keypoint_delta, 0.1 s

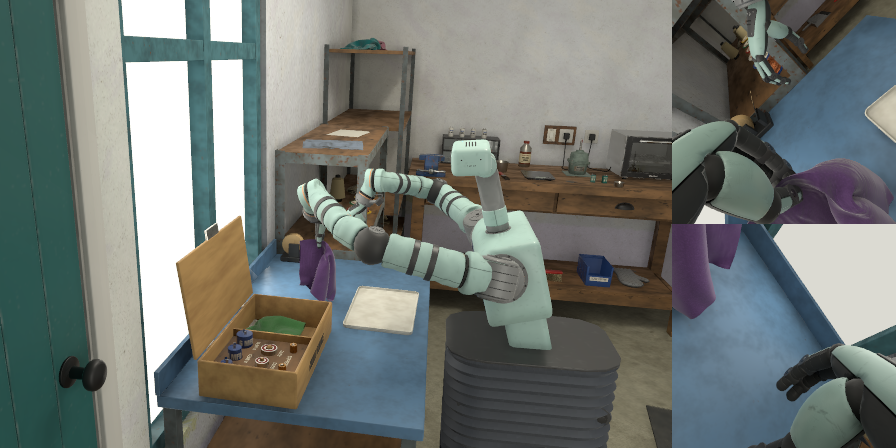R 78 596 1884, 18 98 1, -98 18 -4, 52, tips 13 7 104, 18 72 105, 4 72 105. L -33 560 1674, 0 100 -1, -7 -1 -100, 0, tips 12 -37 103, 16 -48 105, 4 -46 104. Base. Camera 758, 1 28 96, 100 -3 0

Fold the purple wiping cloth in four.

R500500500505499500496501500t500500500i500499500m500500500 L500500500t503482491i500514494m500504498 B500500500
